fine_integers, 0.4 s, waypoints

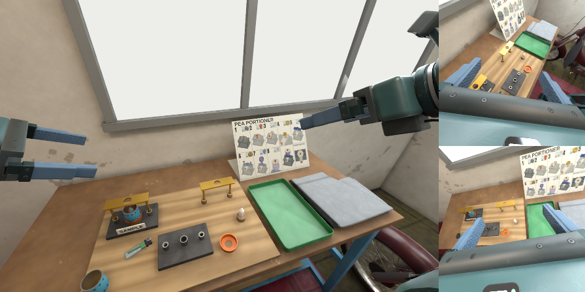R 354 -300 473, 80 17 -58, 17 -98 -6, 110. L 442 156 418, 40 -76 -52, -90 -42 -8, 110. Base. Head -15 31. Camera 117 -23 593, 83 -22 -51, -26 -97 0
35437,-30045,47276,-26744,-1802,-13705,11000,44186,15592,41789,19891,-13307,11802,11000,0,0,0,-2581,5347

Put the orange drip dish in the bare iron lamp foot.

35370,-30020,47318,-26736,-1805,-13722,11000,44114,15608,41816,19889,-13309,11806,11000,2940,-2275,411,-2581,5346
